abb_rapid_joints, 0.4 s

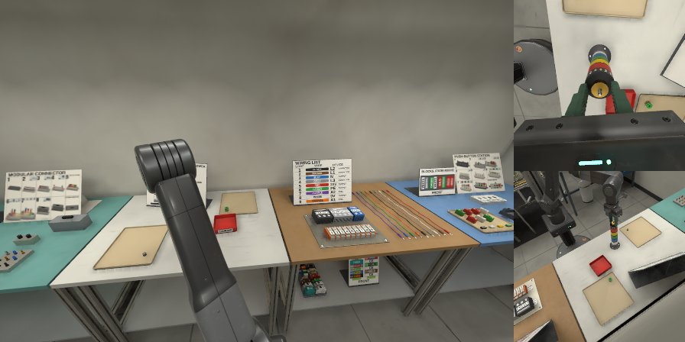R joints -33 44 54 0 82 115, 611 278 1055, 0 0 -100, 99 13 0, 36. Torso joints 455. Camera -77 -9 1528, 89 -11 -44, -12 -99 0
MoveAbsJ [-32.8,44.0,54.2,-0.1,81.9,115.2], vmax, fine, tool0;
g_MoveTo 35.8;
Set_torso [455.0];

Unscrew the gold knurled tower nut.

MoveAbsJ [-32.8,44.0,54.1,0.1,82.0,161.9], vmax, fine, tool0;
